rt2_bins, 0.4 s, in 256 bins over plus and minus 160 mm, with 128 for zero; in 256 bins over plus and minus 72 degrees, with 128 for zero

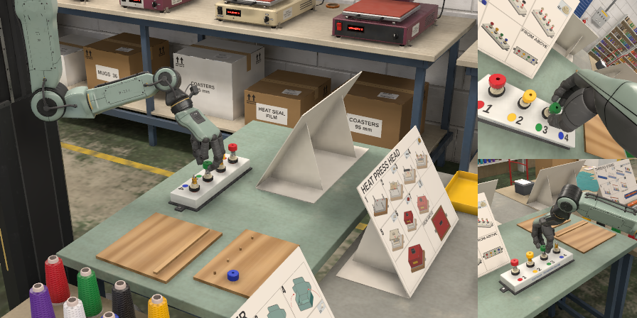R 459 198 97, -1 0 -100, 100 -9 -1, 30, tips 19 32 149, 31 81 150, 8 81 150, -13 48 76. Base. Camera 1587 -1248 988, -52 74 -43, 82 57 -2

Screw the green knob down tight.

0 129 127 128 128 128 171 187 128 128 128 128 128 128 129 128 128 128 128 129 128 128 128
